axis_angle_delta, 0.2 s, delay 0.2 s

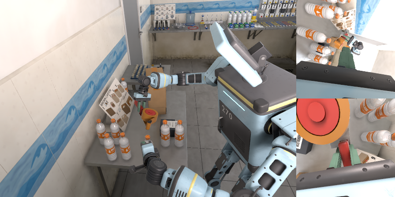R 501 -422 233, 25 29 -92, 93 20 31, 22. L 562 4 353, 6 -96 -27, 2 -27 96, 0. Base. Camera 637 636 1044, -15 -82 -56, -97 22 -7

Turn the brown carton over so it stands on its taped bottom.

right position: 0.2 -2.8 -9.6; rotation: 0.08 0.62 -0.78 22.6; gripper: 0.1
left position: 0.0 0.0 0.0
base: 0.0 0.0 0.0
